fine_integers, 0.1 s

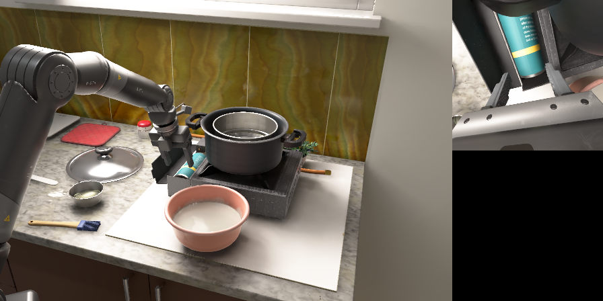R 560 440 959, 25 8 -96, 73 -67 13, 66. Camera 285 -625 1568, 33 82 -46, 93 -37 1
55984,44005,95935,28166,12569,4132,6618

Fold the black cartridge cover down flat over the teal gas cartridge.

53546,45125,98592,27576,12822,4632,2619
